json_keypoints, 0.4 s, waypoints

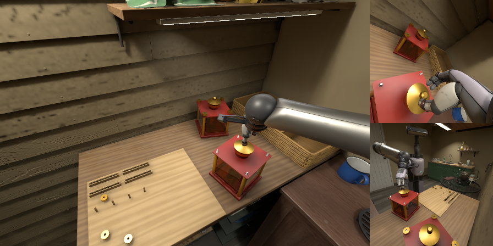R 541 -215 211, 0 1 -100, 89 -45 0, 32, tips 13 17 104, 20 62 105, 6 62 105, -8 34 55. Base. Camera 137 -4 594, 79 -2 -61, -2 -100 0
{"arm": {"points": [541.4, -215.7, 331.4, 518.0, -203.5, 211.5, 564.2, -226.6, 211.3], "thumb": [12.5, 17.2, 104.1], "index": [20.4, 61.5, 105.0], "middle": [5.5, 61.6, 104.9], "ring": [-8.3, 33.9, 55.3]}, "base": [0.0, 0.0, 0.000]}

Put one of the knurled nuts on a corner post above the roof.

{"arm": {"points": [530.0, -154.5, 342.5, 502.3, -148.8, 222.6, 557.0, -160.0, 222.5], "thumb": [12.6, 15.2, 104.1], "index": [20.4, 63.6, 105.0], "middle": [5.5, 63.7, 104.9], "ring": [-8.3, 34.1, 55.3]}, "base": [0.0, -0.1, 0.000]}
